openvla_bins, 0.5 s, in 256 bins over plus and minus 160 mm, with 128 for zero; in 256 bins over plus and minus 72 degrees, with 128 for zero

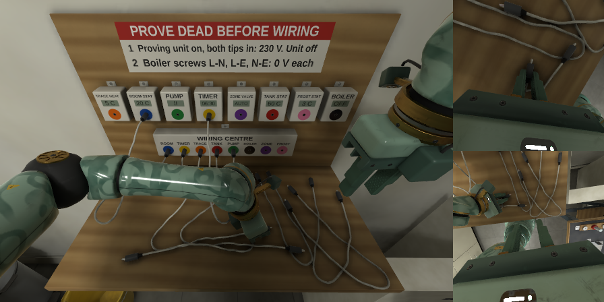R 205 54 294, -2 68 73, 100 -5 7, 32. L 88 205 505, 38 66 65, 27 60 -76, 13. Base. Head 0 39. Camera 592, 0 -78 -63

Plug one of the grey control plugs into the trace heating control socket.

128 128 128 128 128 128 75 100 69 103 128 106 108 0 128 128 128 128 128
